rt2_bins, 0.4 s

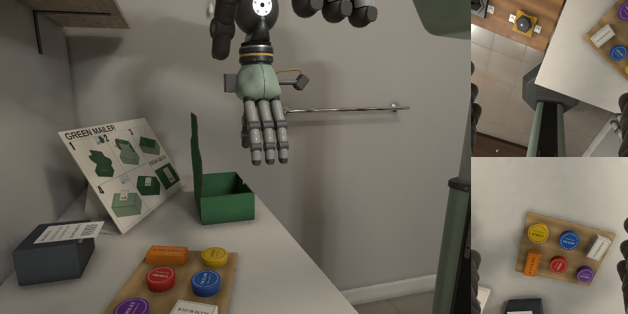R 433 -207 255, 0 0 -100, 26 96 0, 126, tips 0 -75 145, 23 74 147, 0 74 147, -23 74 147. L 579 33 407, 2 4 -100, 2 -100 -4, 126, tips 0 76 145, 23 -74 147, 0 -74 147, -23 -74 147. Base. Camera 719 242 355, -46 -86 -22, -88 48 -2

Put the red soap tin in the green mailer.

0 154 126 112 128 121 128 27 128 137 128 128 120 128 128 120 128 128 120 128 129 128 128 128 128 128 0 128 128 128 128 128 128 128 128 128 128 128 128 128 128 128
